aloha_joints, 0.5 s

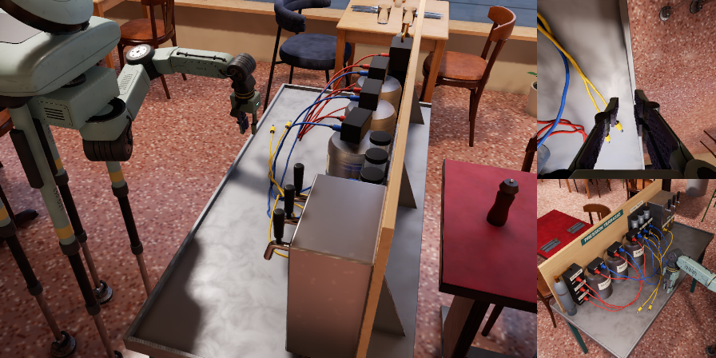R joints -107 101 78 117 -93 -99 -91, 510 363 91, -1 22 -98, -99 15 4, 25. Torso joints 571. Base. Camera 978 -901 922, -24 75 -62, 95 30 0
[-1.868, 1.761, 1.356, 2.034, -1.622, -1.724, -1.589, 0.21, 0.571, 0.000, 0.000, 0.000]

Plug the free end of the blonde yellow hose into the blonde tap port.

[-1.688, 1.764, 1.478, 1.544, -1.543, -1.747, -1.600, 0.21, 0.571, 0.000, 0.000, 0.000]
